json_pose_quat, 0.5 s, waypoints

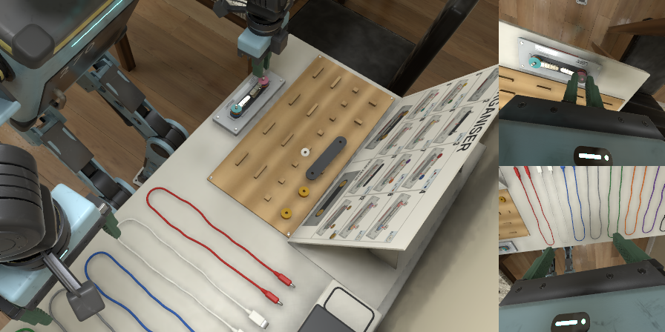R 425 -345 271, 0 1 -100, 0 -100 -1, 110. L 362 186 60, 0 0 -100, -1 100 0, 15. Base. Camera 660 -363 813, -23 40 -89, 84 53 2
{"right": {"position": [0.425, -0.345, 0.271], "rotation": [0.004, -1.000, -0.001, 0.000], "gripper": 0.110}, "left": {"position": [0.362, 0.186, 0.060], "rotation": [0.000, -0.003, 1.000, -0.002], "gripper": 0.015}, "base": [0.000, 0.000, 0.000]}

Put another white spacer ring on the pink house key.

{"right": {"position": [0.425, -0.345, 0.272]}, "left": {"position": [0.370, 0.185, 0.053], "rotation": [-0.001, -0.004, 1.000, -0.002], "gripper": 0.009}}
